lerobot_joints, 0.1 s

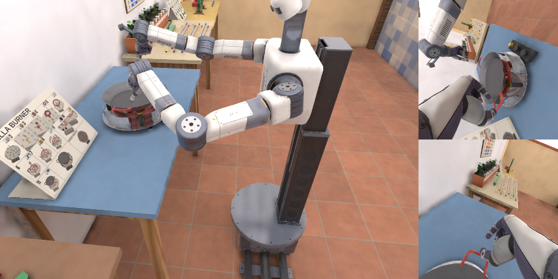R joints 84 16 -44 38 9 -99 99, 776 -358 252, 31 -1 -95, -2 -100 0, 13, tips 16 28 124, 15 67 125, 6 44 74, -10 40 66, -22 39 60. L joints 80 28 -65 82 83 -60 -53, 681 44 241, 55 -1 -84, 2 100 0, 12, tips 15 -28 124, 15 -66 125, 7 -44 74, -10 -40 66, -22 -39 60. Torso joints 659. Base. Camera 257 1024 819, 8 -78 -63, -100 -9 -1
{"right_j1.pos": 83.6, "right_j2.pos": 15.5, "right_j3.pos": -44.4, "right_j4.pos": 37.7, "right_j5.pos": 8.7, "right_j6.pos": -98.9, "right_j7.pos": 98.8, "right_grip.pos": 13, "right_thumb_x.pos": 15.6, "right_thumb_y.pos": 27.6, "right_thumb_z.pos": 123.9, "right_index_x.pos": 15.1, "right_index_y.pos": 66.7, "right_index_z.pos": 125.2, "right_middle_x.pos": 6.5, "right_middle_y.pos": 43.9, "right_middle_z.pos": 74.0, "right_ring_x.pos": -9.7, "right_ring_y.pos": 40.1, "right_ring_z.pos": 66.2, "right_little_x.pos": -21.7, "right_little_y.pos": 38.7, "right_little_z.pos": 59.7, "left_j1.pos": 80.3, "left_j2.pos": 28.2, "left_j3.pos": -65.3, "left_j4.pos": 81.5, "left_j5.pos": 82.7, "left_j6.pos": -60.2, "left_j7.pos": -53.3, "left_grip.pos": 13, "left_thumb_x.pos": 14.6, "left_thumb_y.pos": -27.7, "left_thumb_z.pos": 124.4, "left_index_x.pos": 15.1, "left_index_y.pos": -66.2, "left_index_z.pos": 125.3, "left_middle_x.pos": 6.5, "left_middle_y.pos": -43.6, "left_middle_z.pos": 73.9, "left_ring_x.pos": -10.0, "left_ring_y.pos": -40.0, "left_ring_z.pos": 66.0, "left_little_x.pos": -21.6, "left_little_y.pos": -38.9, "left_little_z.pos": 59.6, "t1.pos": 659.1, "forward.pos": 0.0, "left.pos": 0.0, "turn_left.pos": 0.0}

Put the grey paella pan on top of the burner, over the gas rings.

{"done": true}
